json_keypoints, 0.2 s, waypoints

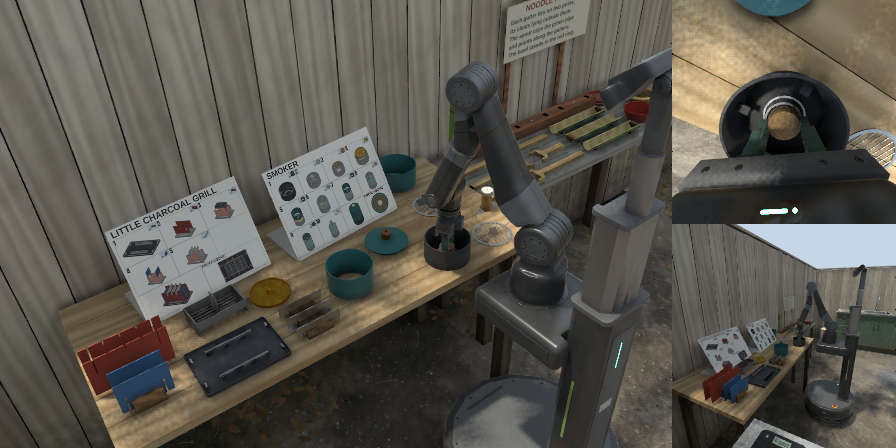R 377 40 46, 0 0 -100, 54 -84 0, 43. Base. Camera -793 1118 1331, 69 -41 -60, -55 -83 -8
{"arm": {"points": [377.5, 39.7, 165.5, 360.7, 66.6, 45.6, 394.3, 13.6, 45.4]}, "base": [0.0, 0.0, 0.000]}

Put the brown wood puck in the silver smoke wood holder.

{"arm": {"points": [377.2, 39.3, 158.8, 363.2, 62.2, 38.9, 391.6, 17.5, 38.7]}, "base": [-0.1, 0.0, 0.000]}
